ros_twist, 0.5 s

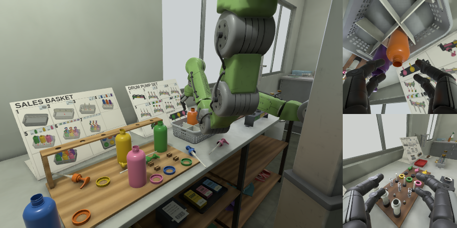R 626 -110 1036, 90 -36 -24, -37 -93 0, 68, tips 18 -42 147, 18 42 147, -18 42 146, -18 -42 147. L 581 146 994, 45 -12 -88, 23 97 -1, 64, tips 19 40 146, 18 -40 147, -18 -40 146, -18 40 147. Base. Camera -375 493 1276, 92 -22 -31, -23 -97 0

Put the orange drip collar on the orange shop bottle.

right_twist: {linear: {x: 0.001, y: -0.001, z: -0.001}, angular: {x: 0.00, y: 0.00, z: 0.00}}
right_gripper: {position: 0.069}
right_thumb: {thumb_x: 0.000, thumb_y: 0.000, thumb_z: 0.000}
right_index: {index_x: 0.000, index_y: 0.000, index_z: 0.000}
right_middle: {middle_x: 0.000, middle_y: 0.000, middle_z: 0.000}
right_ring: {ring_x: 0.000, ring_y: 0.000, ring_z: 0.000}
left_twist: {linear: {x: 0.071, y: 0.158, z: 0.081}, angular: {x: -0.19, y: 0.18, z: 0.48}}
left_gripper: {position: 0.065}
left_thumb: {thumb_x: 0.000, thumb_y: 0.000, thumb_z: 0.000}
left_index: {index_x: 0.000, index_y: 0.000, index_z: 0.000}
left_middle: {middle_x: 0.000, middle_y: 0.000, middle_z: 0.000}
left_ring: {ring_x: 0.000, ring_y: 0.000, ring_z: 0.000}
cmd_vel: {linear: {x: 0.000, y: 0.000}, angular: {z: 0.000}}
